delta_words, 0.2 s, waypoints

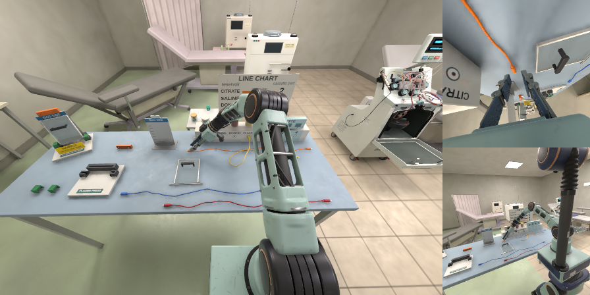R -167 622 623, -67 74 -1, 2 1 -100, 30. Base. Camera 675, 0 71 70, 100 0 0

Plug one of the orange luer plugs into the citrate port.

R left 6 down 13 away 3 tipaway 0 close 8 B500500500
